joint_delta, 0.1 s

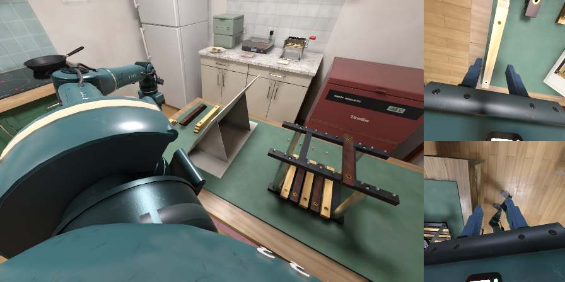R joints 141 74 -127 107 -74 99 -103, 388 -391 322, 0 1 -100, -73 -68 0, 46. L joints 105 100 -118 55 -85 78 -20, 210 757 121, 0 0 -100, 42 -91 0, 46. Torso joints 475. Base. Head 57 43. Camera 74 70 568, 40 62 -68, 84 -54 0

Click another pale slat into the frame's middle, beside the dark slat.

L497498489498510488499500 B500500500 E499500
